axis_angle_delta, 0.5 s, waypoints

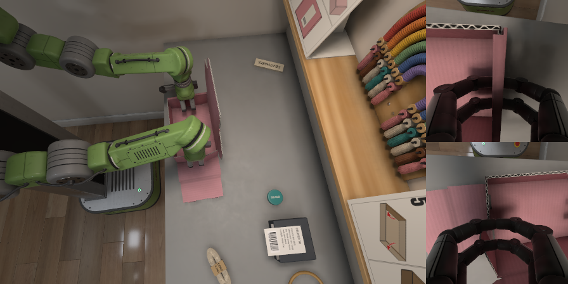R 545 -126 61, -6 13 -99, 3 99 13, 0, tips 18 -6 129, 18 4 130, -18 5 130, -18 -5 130. L 538 106 21, 0 0 -100, -3 100 0, 5, tips 18 10 128, 18 -11 129, -18 -11 129, -18 10 129. Base. Camera 595 -368 799, 3 35 -94, 99 -14 -2

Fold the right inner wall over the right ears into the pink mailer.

right position: -0.1 -2.9 5.0; rotation: 0.99 -0.03 0.13 4.0; gripper: 4.3; thumb: 0.0 -2.5 0.3; index: 0.0 2.6 0.1; middle: 0.0 2.5 0.0; ring: 0.0 -2.5 0.0
left position: 0.0 0.0 0.0; rotation: -0.36 0.35 -0.86 0.1; gripper: 0.0; thumb: 0.1 -1.0 -0.7; index: 0.0 1.9 -1.2; middle: 0.0 1.9 -1.3; ring: 0.0 -1.9 -1.3
